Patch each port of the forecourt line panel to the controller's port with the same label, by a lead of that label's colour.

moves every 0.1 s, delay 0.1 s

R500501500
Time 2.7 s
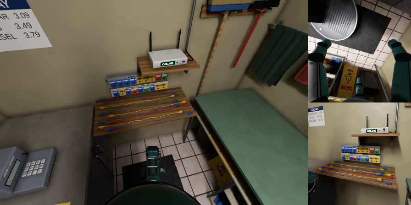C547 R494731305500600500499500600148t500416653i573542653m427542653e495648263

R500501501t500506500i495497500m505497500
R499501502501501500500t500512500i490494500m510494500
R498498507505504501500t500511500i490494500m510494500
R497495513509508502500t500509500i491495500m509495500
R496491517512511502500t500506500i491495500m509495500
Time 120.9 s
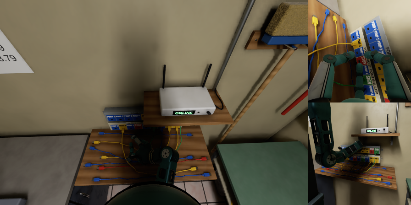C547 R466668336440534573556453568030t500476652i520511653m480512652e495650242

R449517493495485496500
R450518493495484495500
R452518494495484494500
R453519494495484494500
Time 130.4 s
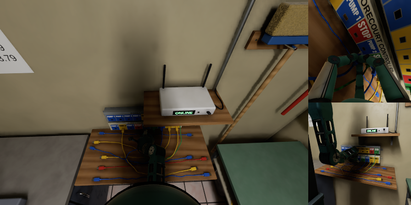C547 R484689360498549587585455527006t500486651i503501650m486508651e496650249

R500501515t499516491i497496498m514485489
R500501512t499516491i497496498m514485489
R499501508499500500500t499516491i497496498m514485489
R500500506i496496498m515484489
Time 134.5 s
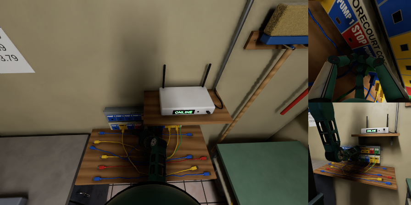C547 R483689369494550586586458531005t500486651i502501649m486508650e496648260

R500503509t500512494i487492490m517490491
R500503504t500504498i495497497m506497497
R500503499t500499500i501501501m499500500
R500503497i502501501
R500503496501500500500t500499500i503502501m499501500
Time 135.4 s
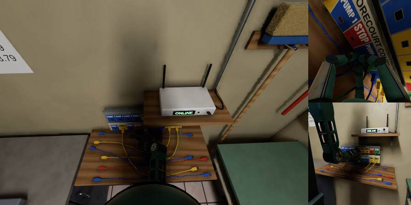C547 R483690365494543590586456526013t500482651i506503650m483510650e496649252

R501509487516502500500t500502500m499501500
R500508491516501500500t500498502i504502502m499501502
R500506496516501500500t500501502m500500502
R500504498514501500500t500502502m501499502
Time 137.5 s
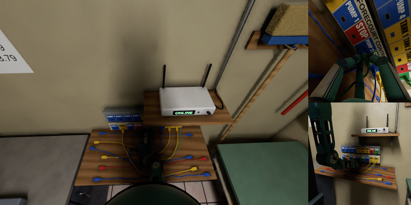C547 R484693359498509600586450507000t500497653i510506651m493504654e495650244

Rm527484478
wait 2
Rt500519488i481489486m524486481
R500502500t500504494i492495494m511494490
Rt500488499i504502500m495503497
Rt500482500i509505502m489506499
Rt500482501i511506502m488507499
Rt500491501m489506501
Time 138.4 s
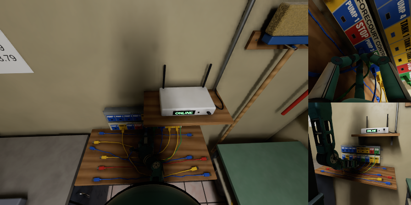C547 R484693359498509600586450507010t500487652i512507651m489506652e495650244

Rt500498500i503502500m492505500
hold
Ri499499500
R500502499
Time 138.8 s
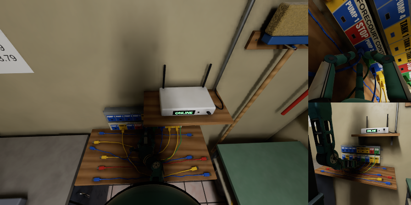C547 R484693359497509600586450507030t500478652i520511652m479512652e495650244

Rm500500501
R501501500
Rm501499501
R502501501m502499501
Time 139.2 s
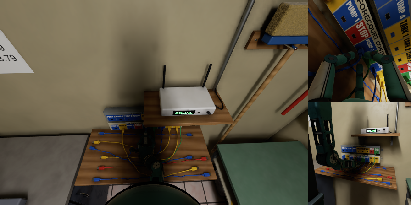C547 R484693359497509600586450507029t500478652i519511652m478513652e495650244

Rt500503500i498499500m502499500
R501501501t500505500i496498500m505497500
Rm505497499
Rt500505500i496498500m505497499
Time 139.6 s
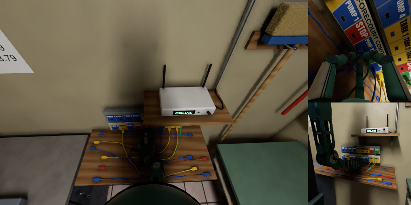C547 R484693359498509600586450507024t500481652i517510652m481511653e495650244

R501501501t500505500i496498500m505497500
Rt500505500i496498500
Rt500505500i496498500m504498500
Ri496498500m505497500
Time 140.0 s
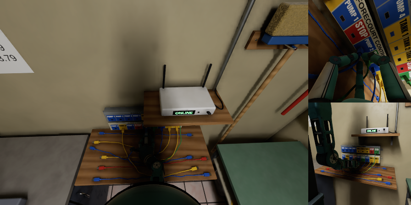C547 R485693359498509600586450507012t500487652i513507652m487508653e495650244

Rt500504498i494497497m506496497
Rt500501500i498499500m502499500
Rt500504499i495497498m504498498
Rt500508496i490494494m509495495
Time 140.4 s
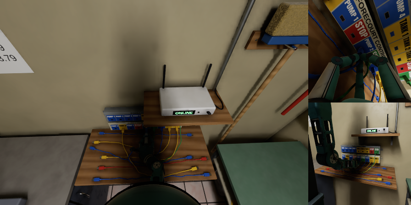C547 R485693359498509600586450507003t500490652i509505652m492505652e495650244

Rt500513493i483490489m515491490
Rt500518489i477487483m521488484
Rt500519489m521488484
Ri477487483m521488484
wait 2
R499501501
R499500503
R499500506t500516491i479488486m518489487
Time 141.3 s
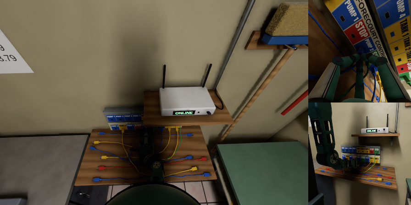C547 R484693359498509600586450507001t500492652i509505652m493504651e495650244

R499500509t500511494i485492491m512493492
R500500513t500507497i491495495m507496496
R500500516t500505498i493496497m505497498
R501499518
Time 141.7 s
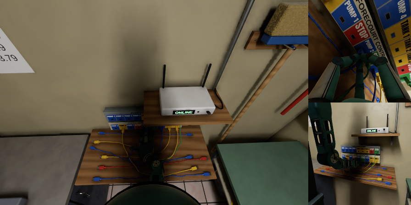C547 R484693362497509600586450507001t500492652i509505652m493504651e495650247

R501499520
R501500519m505497497
hold
Rt500506497i492495496m507496496
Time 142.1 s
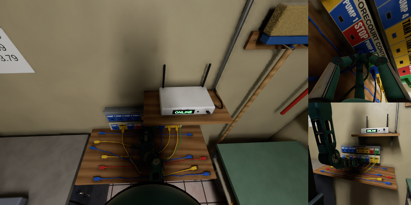C547 R484693364497509600586450507002t500491652i509505652m493504651e495650250

Rt500507497i490494495
R501500514t500508497m509495495
R501500508t500509496i488493494m510494494
R501500503
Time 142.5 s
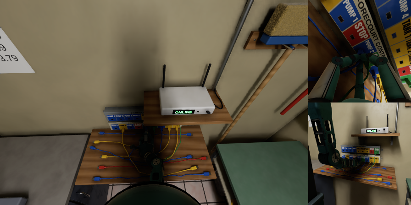C547 R484693364497509600586450507002t500492651i509505652m493504651e496650250

R501500500t500504498i493496496m505497496
R501500498t500494500i502501499m496502499
R501500497t500488501i509505501m489506501
R501501495t500487501i510506501m488507502
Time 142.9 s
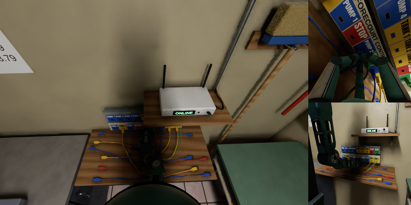C547 R484692361497509600586450507005t500488651i510506651m492505650e496650246

R500502491m489506502
R500501488t500498500i503501500m493504501
R500499490500499500500t500497500i504502500m492505500
R499496491499498500500m493504500
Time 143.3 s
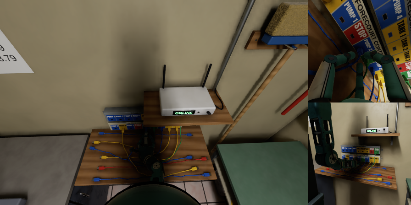C547 R484692357497509600586450507028t500478652i518511652m480512652e495650243

R495487487497494500500
R491482480494489500500
R487481477492485499500m500500501
R483485477491483498500m504498500
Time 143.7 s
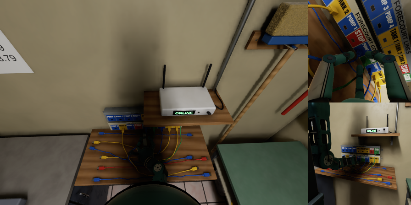C547 R481686351487515598585451519036t500476652i521512652m474515652e494650237

R478489477490483497500
R476492478490483497500
R474495478491483496500m502499500
R472497476491482496500
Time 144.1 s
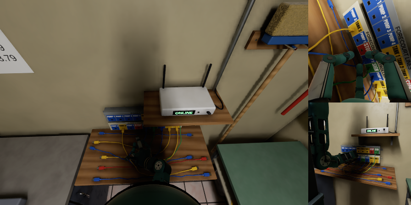C547 R472682341465529589575452545033t500476652i521512652m478513652e493649234

R470500475491482496500
R469503475492483495500
R468505475492483494500
R469507476493483494500
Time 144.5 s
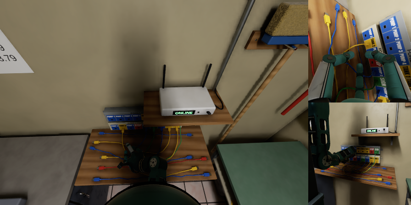C547 R459682331448542574558454567033t500476652i521512652m478512653e494649234

R470509477493482494500
R471511478493482494500
R473511481494483494500
R475512483495483493500
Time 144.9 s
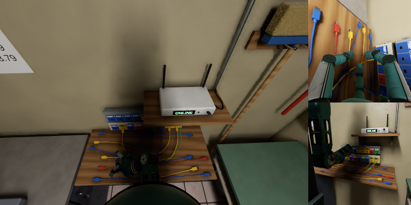C547 R446686321436554555535458583033t500476652i521512652m479512653e496650238

R477513486495482493500
R479514489496482493500
R480515492496483493500
R481517494497485494500
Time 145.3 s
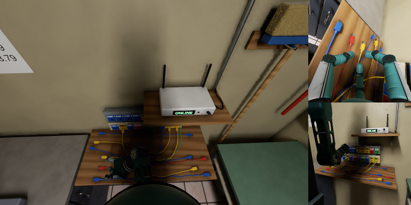C547 R437691315431563535510461591033t500476652i521512652m479512653e494650246

R485514497498489496500
R491510499499494498500
R497505500
R499502500500499499500
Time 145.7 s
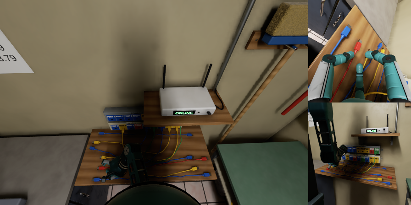C547 R431696313430568523495463593033t500476652i521512652m479512653e492649253

hold
hold
R498502500
R495503501
